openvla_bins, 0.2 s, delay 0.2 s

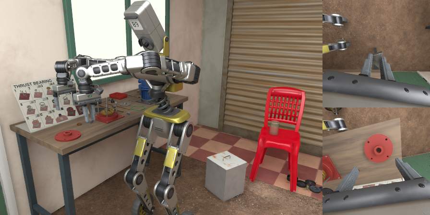R -514 -10 1378, 0 95 30, -58 25 -78, 94. L -323 50 1154, 5 97 24, -74 20 -64, 20. Base. Camera 591, 0 -95 -31

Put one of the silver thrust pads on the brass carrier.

128 128 128 128 128 128 218 128 128 128 128 128 128 21 92 128 128
